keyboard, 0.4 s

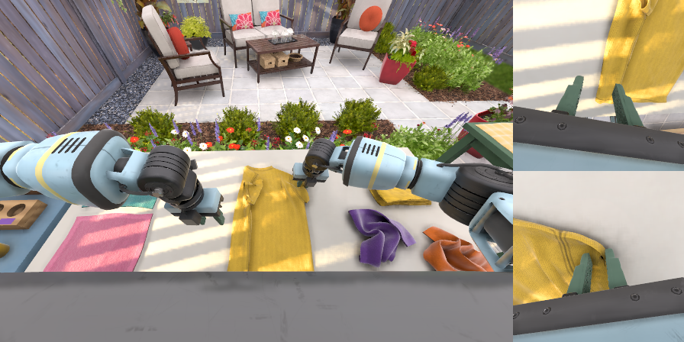R 182 566 385, -1 98 18, 100 2 -7, 21. L -119 441 186, 18 98 0, 98 -18 -8, 44. Base. Head 0 52. Camera 1363, 0 78 62, 100 0 0

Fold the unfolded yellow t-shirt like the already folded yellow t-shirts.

R> a4 x7
